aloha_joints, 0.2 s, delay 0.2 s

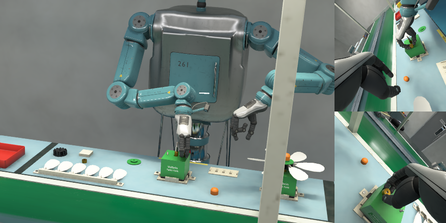R joints 37 11 -74 110 -1 -94 68, 372 27 100, -1 0 -100, 99 13 -1, 11, tips 14 34 123, 24 61 125, 6 59 124. L joints 35 63 -38 120 80 -62 -21, 407 231 204, 1 0 -100, -47 88 0, 16, tips 15 -25 124, 16 -68 125, 7 -44 74. Torso joints 348. Base. Camera 2046 339 810, -93 -21 -31, -24 97 5
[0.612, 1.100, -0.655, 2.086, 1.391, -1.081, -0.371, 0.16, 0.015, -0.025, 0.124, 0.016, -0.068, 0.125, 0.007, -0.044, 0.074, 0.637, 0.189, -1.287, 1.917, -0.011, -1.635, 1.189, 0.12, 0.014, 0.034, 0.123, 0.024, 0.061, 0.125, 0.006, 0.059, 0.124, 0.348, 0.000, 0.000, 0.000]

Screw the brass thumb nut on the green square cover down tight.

[0.612, 1.098, -0.656, 2.085, 1.389, -1.081, -0.371, 0.16, 0.015, -0.025, 0.124, 0.015, -0.068, 0.125, 0.007, -0.044, 0.074, 0.539, -0.087, -1.187, 1.668, -0.285, -2.007, 1.598, 0.00, 0.017, 0.049, 0.118, 0.023, 0.054, 0.123, 0.006, 0.055, 0.122, 0.349, 0.000, 0.000, 0.000]
